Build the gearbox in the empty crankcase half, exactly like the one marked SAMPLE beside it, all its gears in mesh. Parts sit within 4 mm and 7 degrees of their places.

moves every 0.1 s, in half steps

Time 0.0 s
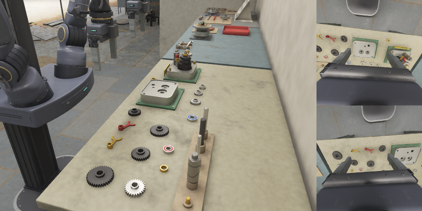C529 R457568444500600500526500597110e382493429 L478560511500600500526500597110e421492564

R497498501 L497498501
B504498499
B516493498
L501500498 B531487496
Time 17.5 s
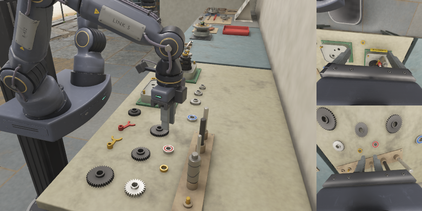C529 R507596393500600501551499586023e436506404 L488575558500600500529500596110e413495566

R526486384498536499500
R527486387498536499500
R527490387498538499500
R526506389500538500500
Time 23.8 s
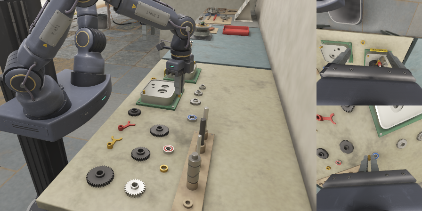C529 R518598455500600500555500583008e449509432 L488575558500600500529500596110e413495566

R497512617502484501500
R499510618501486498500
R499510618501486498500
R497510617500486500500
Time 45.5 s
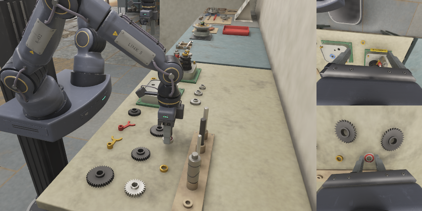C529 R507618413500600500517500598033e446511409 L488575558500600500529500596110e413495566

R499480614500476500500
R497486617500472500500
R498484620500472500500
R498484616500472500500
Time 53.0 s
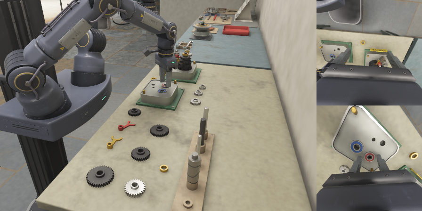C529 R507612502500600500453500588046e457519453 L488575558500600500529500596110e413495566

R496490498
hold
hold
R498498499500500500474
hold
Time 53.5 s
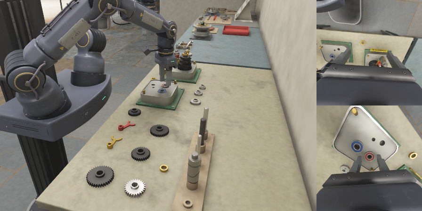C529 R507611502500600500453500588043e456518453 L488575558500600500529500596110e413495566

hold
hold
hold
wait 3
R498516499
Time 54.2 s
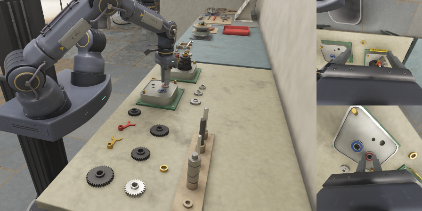C529 R507611502500600500453500588020e456518453 L488575558500600500529500596110e413495566

R498532499
R498534499
R500530500
R500534500
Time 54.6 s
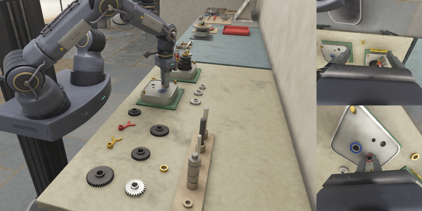C529 R507614502500600500453500588019e457520454 L487575558500600500529500596110e413494566

R498532499
hold
hold
R498510499
R498494499
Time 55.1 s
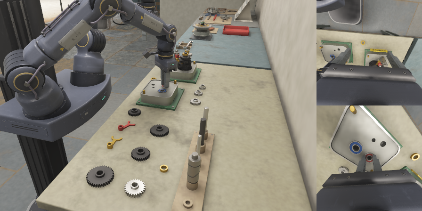C529 R507614502500600500453500588019e457520454 L488575558500600500529500596110e413495566

R498490499
hold
hold
hold
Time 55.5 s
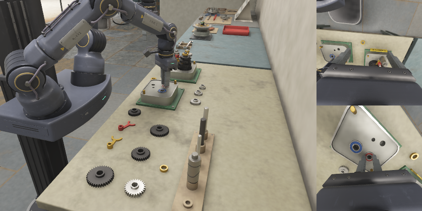C529 R507613503500600500453500588020e457519453 L488575558500600500529500596110e413495566

R501486492501500498511
R502476481
R509468451500502500500
R517470424500504500500
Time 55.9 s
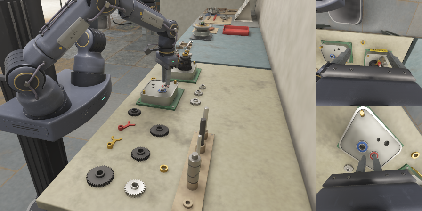C529 R509609496500600500453500588026e456517450 L488575558500600500529500596110e413495566

R523470401500508500500
R524472394500508500500
R523470392500510500500
R525472393500510500500
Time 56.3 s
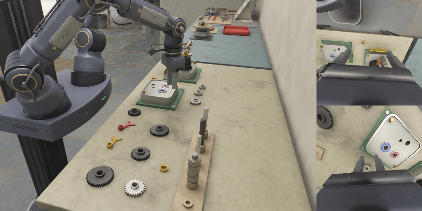C529 R513604478500600500458500591031e454513438 L488575558500600500529500596110e413495566

R526470389500510500500
R525472393500508500500
R523472392500508500500
R524472390500510500500
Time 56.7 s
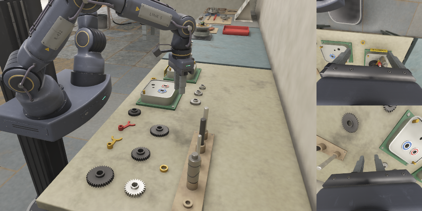C529 R519598453500600500465500594031e451511426 L488575558500600500529500596110e413495566

R525472393500510500500
R525472391500510500500
R525472393500508500500
R524470388498510499500
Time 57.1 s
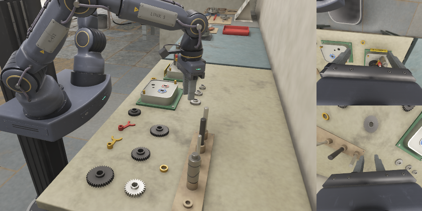C529 R525592431500600501471499596031e450512417 L488575558500600500529500596110e413495566

R525472391498510499500
R523474396500508500500
R523480396500506500500
R520488408500506500500
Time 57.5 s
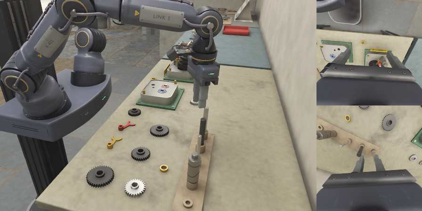C529 R530587409500600501476499597031e452516410 L488575558500600500529500596110e413495566

R514502436
R508514464
R501518487
R500512496
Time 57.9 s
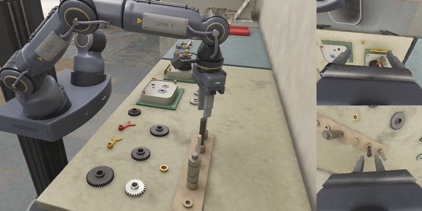C529 R532590402500600501478499597031e454521408 L488575558500600500529500596110e413495566

R498506499
R497504501
hold
hold
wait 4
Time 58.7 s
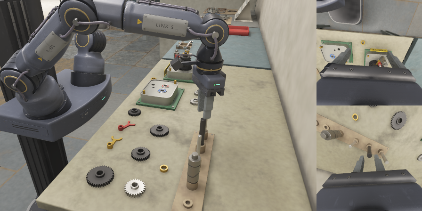C529 R532591403500600500478500597031e454521408 L488575558500600500529500596110e413495566

hold
R499516502
R501534503
R499546502
R499540502
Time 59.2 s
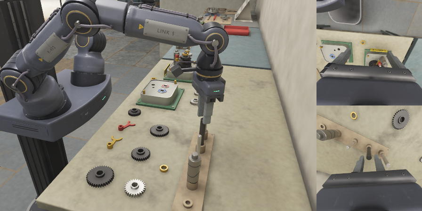C529 R532596403500600500478500597031e455522407 L488575558500600500529500596110e413495566

R497524501
R498508499
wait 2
R498498499500500500469
hold
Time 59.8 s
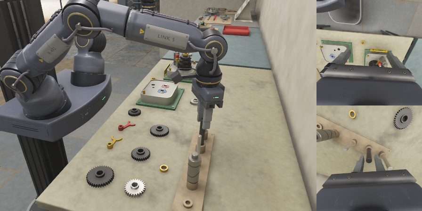C529 R532600403500600500478500597031e456523407 L488575558500600500529500596110e413495566

hold
hold
hold
hold
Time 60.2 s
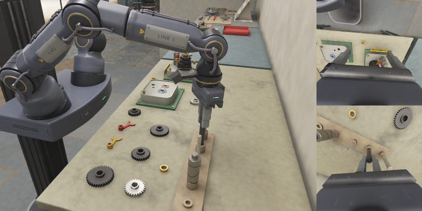C529 R532600403500600500478500597016e456523407 L488575558500600500529500596110e413495566

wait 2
R497484501
R497466501
R497438503
R495418511
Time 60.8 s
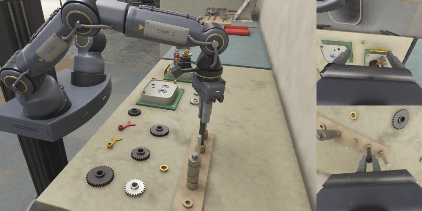C529 R532594403500600500478500597016e455521408 L488575558500600500529500596110e412495566

R485426542
R472448575
R464474600
R463488606
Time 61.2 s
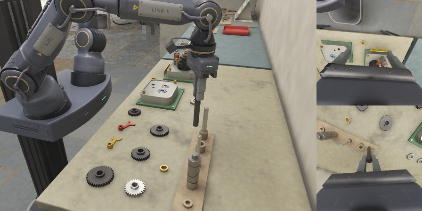C529 R528583416500600500478500597016e450513413 L488575558500600500529500596110e413495566

R464498604
R463500606
R463498606e487480529
R463498606
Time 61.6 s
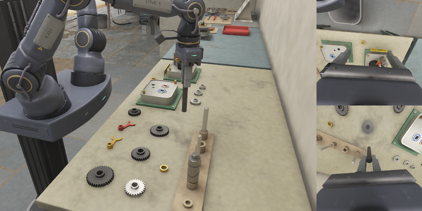C529 R522583435500600500478500597016e446508420 L488575558500600500529500596110e413495566

R463498606
R462498604
R463498606
R462498608500498500500
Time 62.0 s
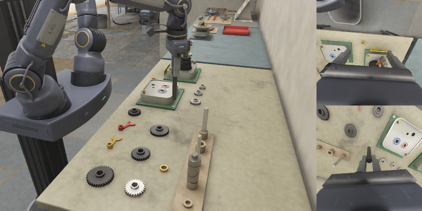C529 R514583460500600500478500597016e445505428 L488575558500600500529500596110e413495566

R464498604
R462500604
R464502598
R469504587
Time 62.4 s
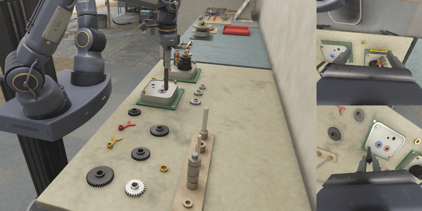C529 R507584481500600500477500597016e445505438 L488575558500600500529500596110e413494566

R479508561
R486512535
R492512514
R494510504
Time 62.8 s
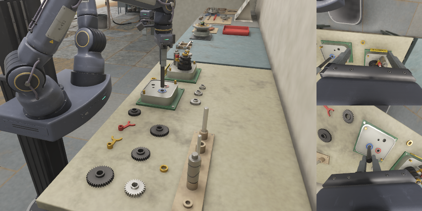C529 R504586491500600500477500597016e445505443 L488575558500600500529500596110e413494566

R496506498
hold
hold
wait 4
R497498497
